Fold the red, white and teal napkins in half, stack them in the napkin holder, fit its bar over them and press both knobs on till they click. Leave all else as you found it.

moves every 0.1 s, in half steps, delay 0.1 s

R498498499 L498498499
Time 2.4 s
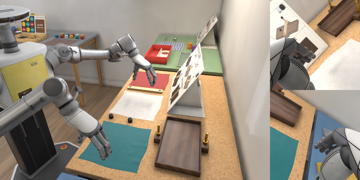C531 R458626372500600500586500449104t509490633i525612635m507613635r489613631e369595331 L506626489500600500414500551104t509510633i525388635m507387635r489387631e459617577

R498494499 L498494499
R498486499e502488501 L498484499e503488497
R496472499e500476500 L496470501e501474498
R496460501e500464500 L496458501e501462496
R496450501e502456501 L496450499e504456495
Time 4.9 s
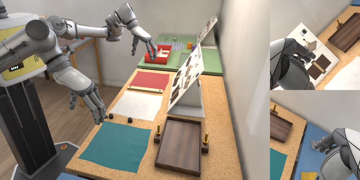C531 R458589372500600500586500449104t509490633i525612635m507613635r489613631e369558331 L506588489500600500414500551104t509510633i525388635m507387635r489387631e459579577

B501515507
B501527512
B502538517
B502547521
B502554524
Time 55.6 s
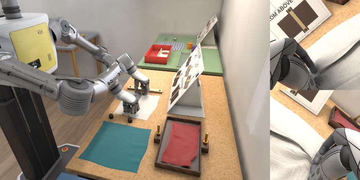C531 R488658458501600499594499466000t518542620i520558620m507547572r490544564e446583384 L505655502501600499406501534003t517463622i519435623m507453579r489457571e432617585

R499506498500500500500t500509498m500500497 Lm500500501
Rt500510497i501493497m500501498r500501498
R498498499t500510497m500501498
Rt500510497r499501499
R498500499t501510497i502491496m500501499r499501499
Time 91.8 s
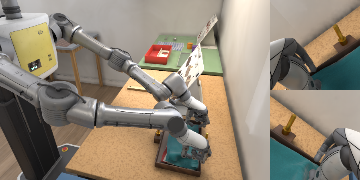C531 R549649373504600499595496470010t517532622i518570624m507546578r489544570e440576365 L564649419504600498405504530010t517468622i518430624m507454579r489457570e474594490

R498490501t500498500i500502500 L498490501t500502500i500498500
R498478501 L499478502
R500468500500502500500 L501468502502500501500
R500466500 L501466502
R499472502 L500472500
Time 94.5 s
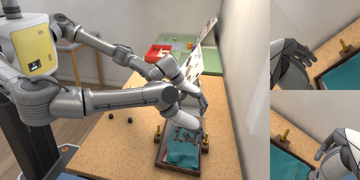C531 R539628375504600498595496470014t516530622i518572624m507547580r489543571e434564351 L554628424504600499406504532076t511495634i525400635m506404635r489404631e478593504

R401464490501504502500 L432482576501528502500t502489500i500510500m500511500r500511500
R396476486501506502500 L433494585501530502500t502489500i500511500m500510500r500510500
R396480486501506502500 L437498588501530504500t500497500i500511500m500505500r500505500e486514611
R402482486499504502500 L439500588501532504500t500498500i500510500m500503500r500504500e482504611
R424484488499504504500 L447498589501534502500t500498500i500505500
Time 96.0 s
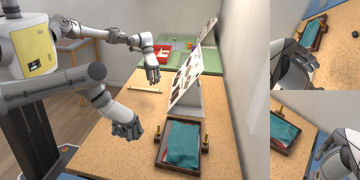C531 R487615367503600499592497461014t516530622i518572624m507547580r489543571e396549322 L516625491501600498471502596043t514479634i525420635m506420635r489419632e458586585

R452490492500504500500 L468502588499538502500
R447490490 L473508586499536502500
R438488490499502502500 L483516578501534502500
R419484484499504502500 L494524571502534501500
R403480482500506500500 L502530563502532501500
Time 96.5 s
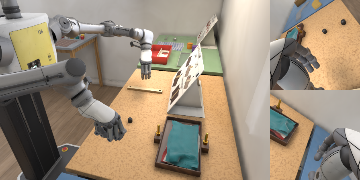C531 R472612365503600498591496459014t516530622i518572624m507547580r489543571e386545318 L509628513500600498503502600043t514479634i525420635m506420635r489419632e448577597

R397478482502506501500 L505536560502530501500
R400480485501504502500 L506538556500528500500
R419484486499504502500 L507532546500522500500
R442488491 L507524531502516501500
R472494496 L504510516
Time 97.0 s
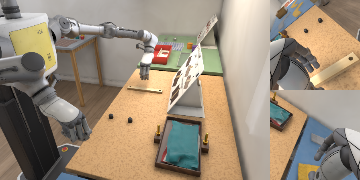C531 R448607360504600498589496455014t516530622i518572624m507547580r489543571e362536315 L511637528500600498528502596043t514479634i525420635m506420635r489419632e447579597

L501502504502502501500
hold
R498498499
hold
hold
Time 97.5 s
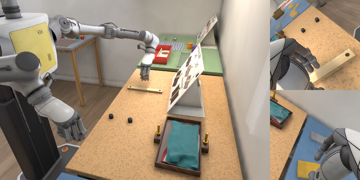C531 R446607360503600498589497455014t516530622i518572624m507547580r489543571e359535315 L511638529499600499530501595043t514479634i525420635m506420635r489419632e448580597

R498500499 L498498499
R499500498
hold
hold
L497500497
L492510479
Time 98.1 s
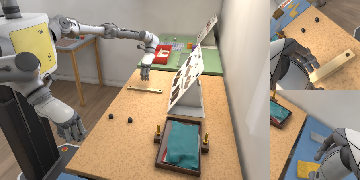C531 R446607360503600498589497455014t516530622i518572624m507547580r489543571e359534315 L511638529499600499530501595043t514479634i525420635m506420635r489419632e448580596

L485524460
L483540451498500499500
L484548454
L488546471
L495538490t500499500i500502500m500502500r500502500
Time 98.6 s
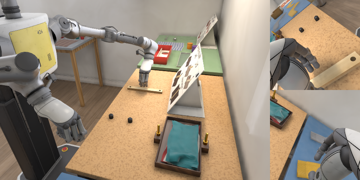C531 R446607360503600498589497455014t516530622i518572624m507547580r489543571e359534315 L508646519499600498530502595043t514479634i525420635m506420635r489419632e449586593

L498526499t501496500i500505500m500505500r500505500
L498516501i500505500r500505500
L498508501t501496500i500505500m500505500r500506500
Lt501496500i500505500m500505500r500506500
Li500505500m500505500r500506500
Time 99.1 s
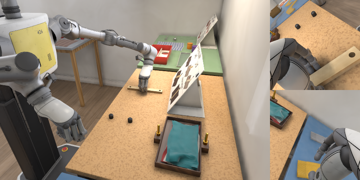C531 R446607360503600498589497455014t516530622i518572624m507547580r489543571e359534315 L508653518499600498530502595034t514475634i525425635m506425635r489425632e449590592

L498498499t501497500i500505500m500505500r500506500
Lt500501500i500506500m500505500r500506500
Li500501500m500505500r500500499
Lt501493499i500503499m500501499r500502499
Lt502480495i499507497m500502498r500502499
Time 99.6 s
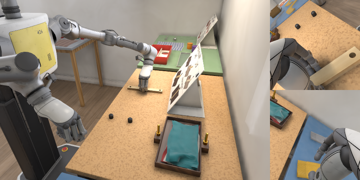C531 R446607360503600498589497455014t516530622i518572624m507547580r489543571e359534315 L508653518499600498530502595028t514476634i525431636m506432636r489432632e449590591

Lt503470491i498514495m500504497r500503499
Lt503471490i498515494m500507497r500504499
L498496501t503472491i498517494m500508497
L498484501t503473491
L498470499t502473491
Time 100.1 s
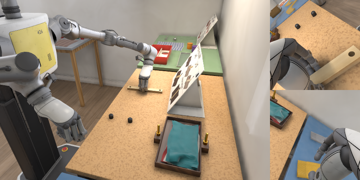C531 R446607360503600498589497455014t516530622i518572624m507547580r489543571e359534315 L508653518499600498530502595025t515472634i525431635m506431635r489431631e449590592

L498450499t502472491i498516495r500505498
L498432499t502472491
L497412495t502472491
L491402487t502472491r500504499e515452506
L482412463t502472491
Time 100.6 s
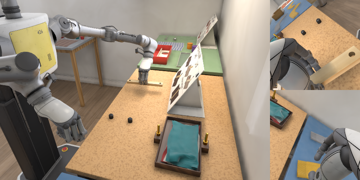C531 R446607360503600498589497455014t516530622i518572624m507547580r489543571e359534315 L508638517500600498530502595025t515472634i525431635m507431635r489432631e450583594

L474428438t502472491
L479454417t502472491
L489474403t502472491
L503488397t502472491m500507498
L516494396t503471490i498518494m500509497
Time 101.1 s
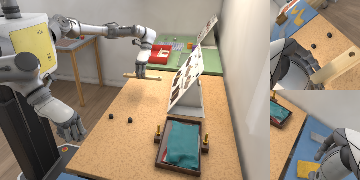C531 R446607360503600498589497455014t516530622i518572624m507547580r489543571e359535315 L503622500499600499530502595024t515472634i525431635m507431635r489432631e457580588

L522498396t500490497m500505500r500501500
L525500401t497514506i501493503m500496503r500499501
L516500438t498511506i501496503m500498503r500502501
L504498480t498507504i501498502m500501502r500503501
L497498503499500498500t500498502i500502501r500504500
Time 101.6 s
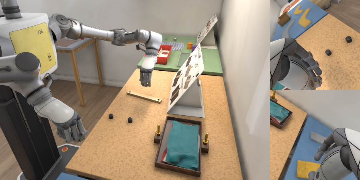C531 R446607359503600498589497455014t516530622i518572624m507547580r489543571e359534315 L509622474499600499530501595006t517460633i525438635m506437635r489435631e471585569

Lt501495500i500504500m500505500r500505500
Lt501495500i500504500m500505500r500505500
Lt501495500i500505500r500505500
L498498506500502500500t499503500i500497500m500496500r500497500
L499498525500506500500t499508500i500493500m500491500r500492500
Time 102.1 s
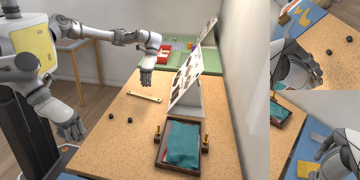C531 R446607360503600498589497455014t516530622i518572624m507547580r489543571e359534315 L509622474500600498530502595000t517456634i525442635m506444635r489442631e470585569

L500498548500508500500t498511500i500488500m500488500r500488500
L504500570500512500500t498512500i500488500m500488500r500488500
L505508583500516500500t498512500i500488500m500488500r500489500
L504522585500518500500t498512499i500489500m500489500r500489500
L504538578500516500500t499509499i500491500m500491500r500491500
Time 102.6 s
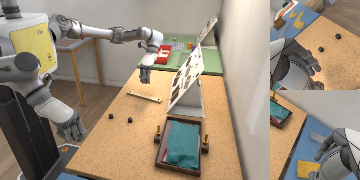C531 R446607360503600498589497455014t516530622i518572624m507547580r489543571e359534315 L510623488500600498539502592025t515470635i525429635m507428635r489428631e466583576

L504552566502514501500
L503560553502510501500
L501552538502508501500
L501536525500506500500
L499516512
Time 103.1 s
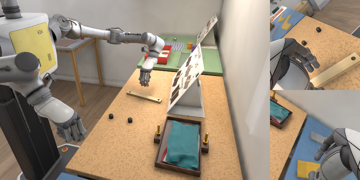C531 R446607360503600498589497455014t516530622i518572624m507547580r489543571e359534315 L511636505499600498549502587043t514478634i525420635m507420635r489419631e461586582

hold
hold
L498498499
hold
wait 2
L500500500
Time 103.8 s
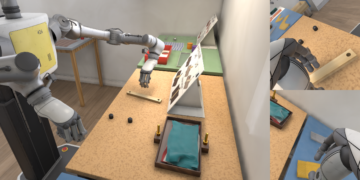C531 R446607360503600498589497455014t516530622i518572624m507547580r489543571e359534315 L511638506499600498551502586043t514478634i525420635m507420635r489419631e460587582

hold
hold
hold
L486508483
L473522465
L468540459502500501500
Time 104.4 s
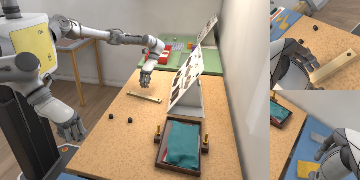C531 R446607360503600498589497455014t516530622i518572624m507547580r489543571e359534315 L511639505499600498551502586043t514479634i525420635m507420635r489419631e460588581

L471550462
L482548476
L494536492t500499501i500502500m500502500r500502500
L498526501t501496501i500505500m500505500r500505500
L497518503
